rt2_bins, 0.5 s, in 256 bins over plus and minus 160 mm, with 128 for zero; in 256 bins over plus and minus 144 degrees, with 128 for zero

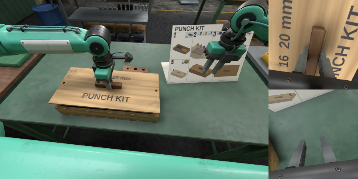R 520 -278 978, -1 0 -100, 0 -100 0, 30. L 447 150 922, -1 1 -100, -100 0 1, 22. Base. Head 6 53. Camera 129 7 1322, 60 6 -80, 10 -100 0

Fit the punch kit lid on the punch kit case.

0 128 128 128 128 128 128 185 128 127 123 128 128 128 253 128 128 128 128 128
